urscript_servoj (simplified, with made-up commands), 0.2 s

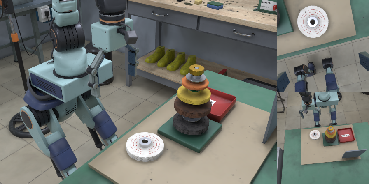R joints 21 6 -1 102 0 71 -22, 415 -156 200, 0 -1 -100, 0 -100 1, 138. Torso joints 289. Base. Camera 922 -691 630, -53 67 -53, 78 62 0
servoj([0.3641, 0.1043, -0.0194, 1.7888, -0.0043, 1.2452, -0.3810])
rq_move(0)
set_torso([0.289])
set_base([0.000, 0.000, 0.0000])

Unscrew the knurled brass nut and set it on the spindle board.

servoj([0.2958, 0.0967, 0.0272, 1.7186, -0.0021, 1.3266, -0.2688])
